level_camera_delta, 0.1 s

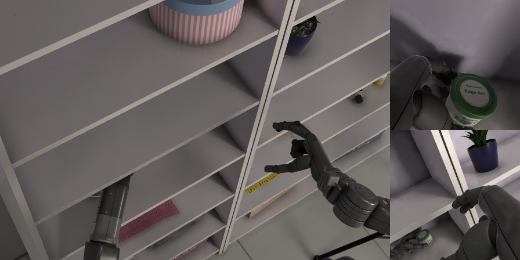R 255 1247 694, -83 47 31, 24 -21 95, 84, tips 15 -3 125, 24 96 126, 6 96 125, -10 40 66, -21 39 59. L -60 1515 933, 54 59 61, 75 0 -66, 76, tips 15 -1 124, 23 -92 126, 7 -92 125, -10 -40 66, -22 -39 59. Camera 1539, 5 86 51, 100 -6 0

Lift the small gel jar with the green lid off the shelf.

R500500500500500500499t500500500i500500500m500499500r500500500l500500500 L509504509500500500492t500495500i500503500m500505500r500500500l500500500
